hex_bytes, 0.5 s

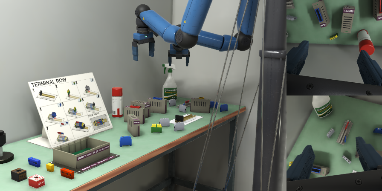R 190 220 2006, 6 75 66, 100 0 -8, 80. L 3 175 1911, 2 98 21, -76 15 -63, 94. Base. Camera 490, 0 20 98, 100 0 0

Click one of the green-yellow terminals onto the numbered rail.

8008008008008008002628008008008008008000008A37EF79F
